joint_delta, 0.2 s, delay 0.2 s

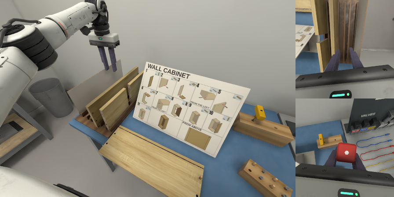R joints 113 74 -88 113 -103 98 -114, 481 -422 274, 44 -25 -86, -50 -86 0, 42. L joints 101 31 -89 32 -91 101 3, 617 398 205, 0 0 -100, -3 100 0, 36. Torso joints 395. Base. Camera 149 27 502, 70 24 -68, 33 -94 0

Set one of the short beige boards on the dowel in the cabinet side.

R503504502505502503501490 L502511501521501501511500 B468500484
